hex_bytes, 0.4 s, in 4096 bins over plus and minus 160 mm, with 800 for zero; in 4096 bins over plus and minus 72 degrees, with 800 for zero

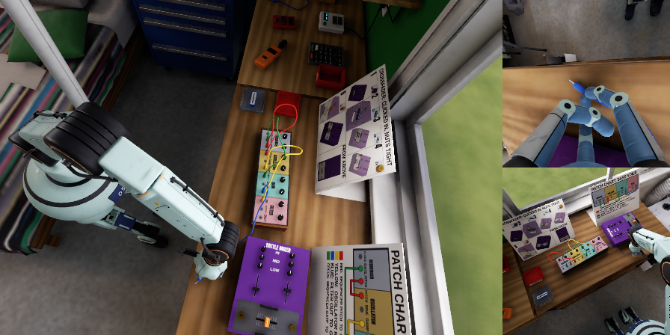R -91 860 35, -24 94 -25, 66 35 67, 12, tips 0 27 100, 7 2 145, -7 2 146. Base. Camera 1759, 6 90 42, 100 -6 0

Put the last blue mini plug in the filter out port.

80A7E0791800800800FFF8008008007F380B80080D80B7FA800800800
